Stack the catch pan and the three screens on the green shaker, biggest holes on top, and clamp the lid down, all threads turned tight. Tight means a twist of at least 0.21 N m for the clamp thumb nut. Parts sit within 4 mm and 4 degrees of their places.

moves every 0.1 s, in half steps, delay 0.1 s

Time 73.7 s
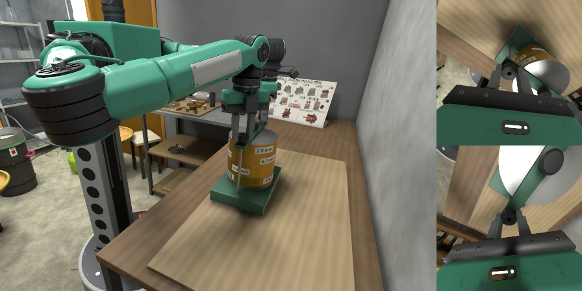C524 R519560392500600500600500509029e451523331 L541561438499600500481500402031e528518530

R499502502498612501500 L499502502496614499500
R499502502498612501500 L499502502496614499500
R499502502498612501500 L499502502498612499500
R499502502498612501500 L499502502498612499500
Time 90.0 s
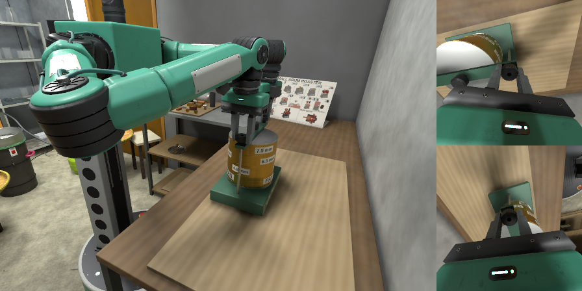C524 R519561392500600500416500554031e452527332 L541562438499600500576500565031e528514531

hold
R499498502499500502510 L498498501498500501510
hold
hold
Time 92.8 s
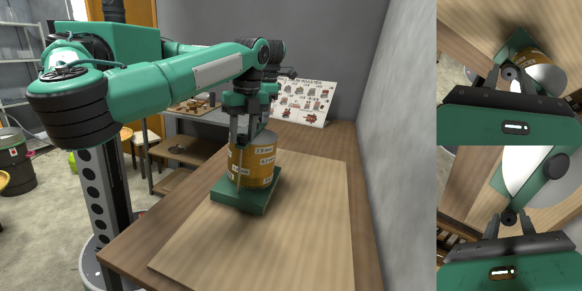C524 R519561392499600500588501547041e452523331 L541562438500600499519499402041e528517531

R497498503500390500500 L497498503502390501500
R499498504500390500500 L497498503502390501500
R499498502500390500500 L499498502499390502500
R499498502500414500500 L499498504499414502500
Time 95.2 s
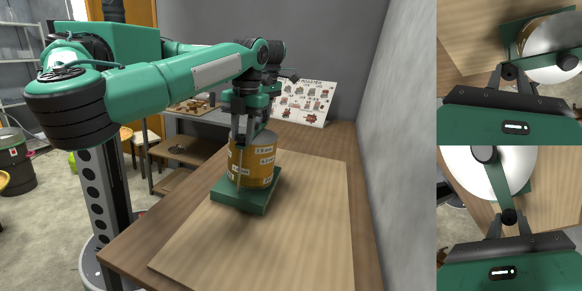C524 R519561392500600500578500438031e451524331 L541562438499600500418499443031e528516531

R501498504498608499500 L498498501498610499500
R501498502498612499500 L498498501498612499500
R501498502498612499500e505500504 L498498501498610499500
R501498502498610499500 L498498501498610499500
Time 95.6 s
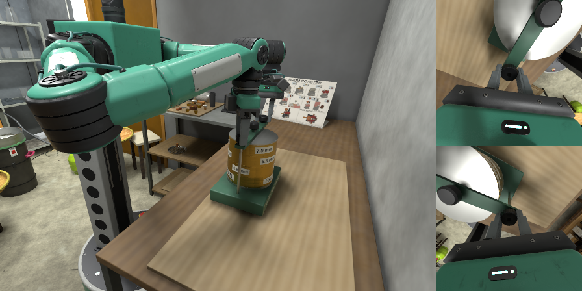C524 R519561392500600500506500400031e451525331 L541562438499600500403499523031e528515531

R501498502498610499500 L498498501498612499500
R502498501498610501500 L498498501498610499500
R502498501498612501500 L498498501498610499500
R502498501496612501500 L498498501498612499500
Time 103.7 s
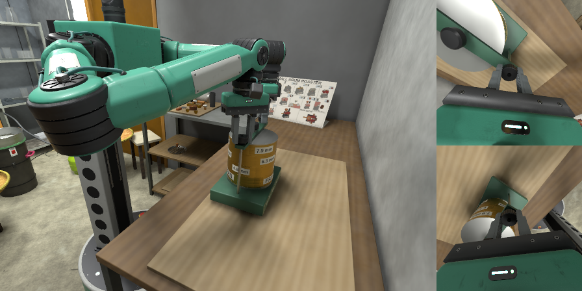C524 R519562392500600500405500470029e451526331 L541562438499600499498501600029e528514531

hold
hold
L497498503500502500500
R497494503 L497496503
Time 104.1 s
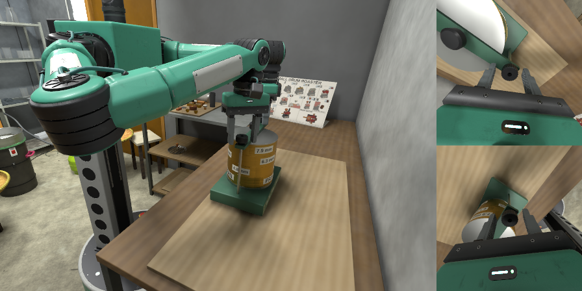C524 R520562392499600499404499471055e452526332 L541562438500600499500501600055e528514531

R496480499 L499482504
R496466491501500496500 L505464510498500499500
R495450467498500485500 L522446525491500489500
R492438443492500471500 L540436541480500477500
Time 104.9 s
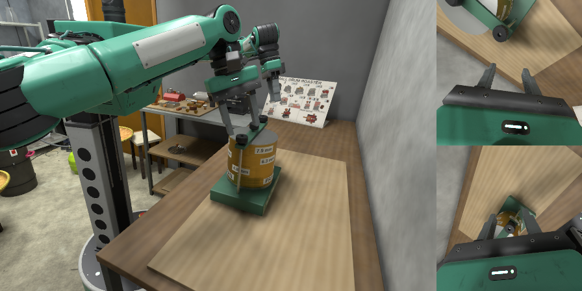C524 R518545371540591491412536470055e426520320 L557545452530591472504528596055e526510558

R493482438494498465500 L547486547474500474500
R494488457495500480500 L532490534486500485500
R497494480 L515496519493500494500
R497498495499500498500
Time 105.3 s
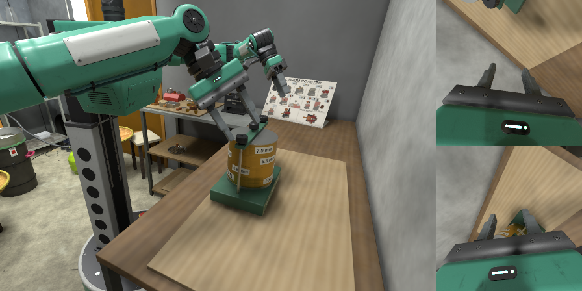C524 R517542361556582488419550468055e411519318 L564543459542582460509540591055e523514571

hold
L498498501
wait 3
R499498502
hold
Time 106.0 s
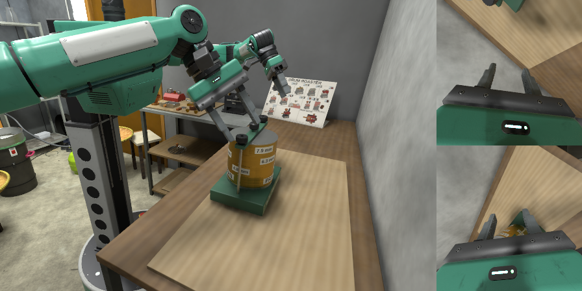C524 R517542361556582488420550468055e411519318 L565543459542582460509540591055e523514571

hold
hold
hold
hold
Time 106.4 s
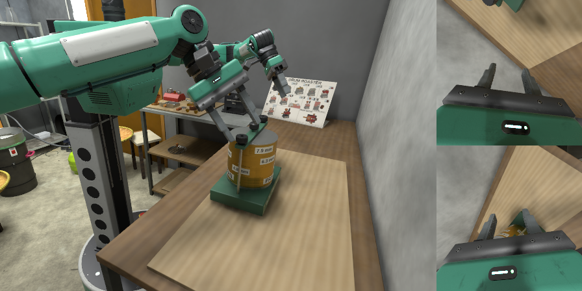C524 R517542361556582488420550468055e411519318 L565543459542582461509540591055e523514571

hold
hold
hold
hold
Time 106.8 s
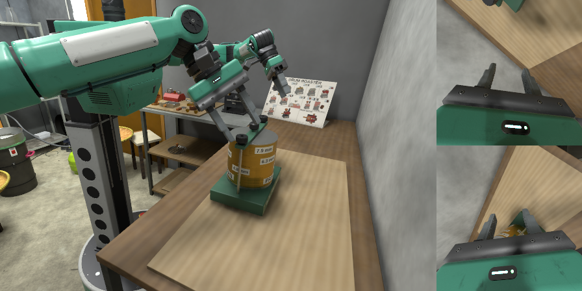C524 R517542361556582488420550468055e411519318 L565543459542582461509540591055e523514571

done
